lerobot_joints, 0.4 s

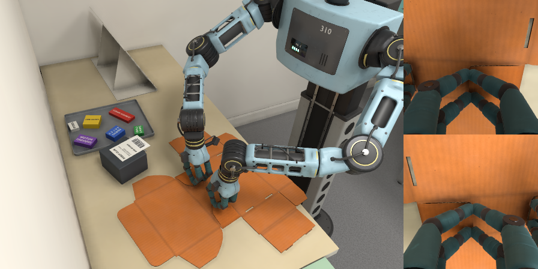R joints 55 20 -77 73 65 -72 -39, 496 -45 29, 0 18 -98, 1 98 18, 0, tips 19 -2 129, 19 8 131, -19 5 130, -19 -5 130. L joints 48 21 -66 75 58 -78 -44, 498 64 30, 0 -17 -98, 1 98 -17, 0, tips 18 3 130, 19 -7 131, -19 -4 130, -19 6 130. Torso joints 752. Base. Camera 966 541 858, -48 -59 -65, -79 61 3
{"right_j1.pos": 54.9, "right_j2.pos": 20.2, "right_j3.pos": -77.2, "right_j4.pos": 73.4, "right_j5.pos": 65.0, "right_j6.pos": -72.2, "right_j7.pos": -39.0, "right_grip.pos": 0, "right_thumb_x.pos": 18.8, "right_thumb_y.pos": -2.3, "right_thumb_z.pos": 129.3, "right_index_x.pos": 18.6, "right_index_y.pos": 7.7, "right_index_z.pos": 130.8, "right_middle_x.pos": -18.6, "right_middle_y.pos": 5.4, "right_middle_z.pos": 129.9, "right_ring_x.pos": -18.6, "right_ring_y.pos": -4.8, "right_ring_z.pos": 129.5, "left_j1.pos": 47.9, "left_j2.pos": 20.7, "left_j3.pos": -66.1, "left_j4.pos": 74.9, "left_j5.pos": 57.7, "left_j6.pos": -77.8, "left_j7.pos": -43.9, "left_grip.pos": 0, "left_thumb_x.pos": 18.2, "left_thumb_y.pos": 2.9, "left_thumb_z.pos": 130.1, "left_index_x.pos": 18.6, "left_index_y.pos": -7.1, "left_index_z.pos": 131.0, "left_middle_x.pos": -18.6, "left_middle_y.pos": -4.4, "left_middle_z.pos": 130.1, "left_ring_x.pos": -18.6, "left_ring_y.pos": 5.7, "left_ring_z.pos": 130.4, "t1.pos": 752.0, "forward.pos": 0.0, "left.pos": 0.0, "turn_left.pos": 0.0}

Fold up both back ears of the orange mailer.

{"right_j1.pos": 56.1, "right_j2.pos": 35.3, "right_j3.pos": -71.3, "right_j4.pos": 87.1, "right_j5.pos": 74.9, "right_j6.pos": -73.6, "right_j7.pos": -43.5, "right_grip.pos": 0, "right_thumb_x.pos": 18.8, "right_thumb_y.pos": 11.7, "right_thumb_z.pos": 121.7, "right_index_x.pos": 18.6, "right_index_y.pos": -18.3, "right_index_z.pos": 115.8, "right_middle_x.pos": -18.6, "right_middle_y.pos": -17.1, "right_middle_z.pos": 116.3, "right_ring_x.pos": -18.6, "right_ring_y.pos": 17.3, "right_ring_z.pos": 115.9, "left_j1.pos": 46.7, "left_j2.pos": 34.2, "left_j3.pos": -57.6, "left_j4.pos": 87.6, "left_j5.pos": 68.0, "left_j6.pos": -80.5, "left_j7.pos": -48.6, "left_grip.pos": 0, "left_thumb_x.pos": 18.3, "left_thumb_y.pos": -11.7, "left_thumb_z.pos": 121.5, "left_index_x.pos": 18.6, "left_index_y.pos": 17.9, "left_index_z.pos": 116.0, "left_middle_x.pos": -18.6, "left_middle_y.pos": 17.6, "left_middle_z.pos": 116.2, "left_ring_x.pos": -18.6, "left_ring_y.pos": -18.0, "left_ring_z.pos": 115.6, "t1.pos": 752.3, "forward.pos": 0.0, "left.pos": 0.0, "turn_left.pos": 0.0}
